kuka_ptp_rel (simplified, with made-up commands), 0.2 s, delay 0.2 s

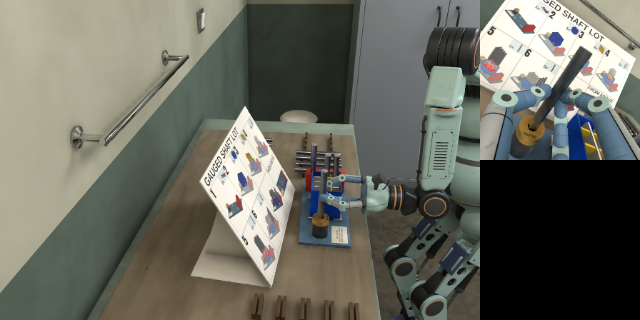R joints -42 54 114 61 -92 81, 512 210 142, 94 -33 1, -33 -94 2, 7, tips 0 -21 146, 4 5 145, -6 5 144. Torso joints 280. Base. Camera 873 1106 750, -15 -87 -47, -98 18 -3

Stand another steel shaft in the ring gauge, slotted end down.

PTP_REL {A1 -0.17, A2 2.21, A3 -1.24, A4 -0.01, A5 -3.19, A6 1.00}
GRIP(16.2)
